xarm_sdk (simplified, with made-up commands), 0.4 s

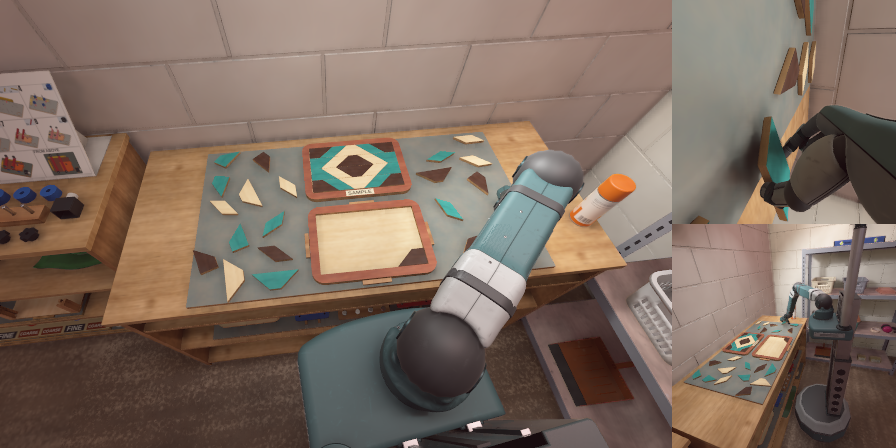R 482 -572 52, -10 -73 -68, 99 -12 -2, 22, tips 15 22 124, 15 73 125, 6 44 67. Base. Head -13 57. Camera 8 157 907, 53 -12 -84, -22 -98 0
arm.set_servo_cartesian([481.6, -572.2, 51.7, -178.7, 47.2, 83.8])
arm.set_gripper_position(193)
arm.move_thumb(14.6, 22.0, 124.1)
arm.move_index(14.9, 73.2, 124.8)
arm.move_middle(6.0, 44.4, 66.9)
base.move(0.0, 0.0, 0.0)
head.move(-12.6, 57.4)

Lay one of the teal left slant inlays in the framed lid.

arm.set_servo_cartesian([472.5, -515.5, 100.9, -178.9, 46.0, 85.4])
arm.set_gripper_position(62)
arm.move_thumb(13.5, 28.0, 123.1)
arm.move_index(15.9, 67.2, 124.8)
arm.move_middle(6.0, 44.4, 65.9)
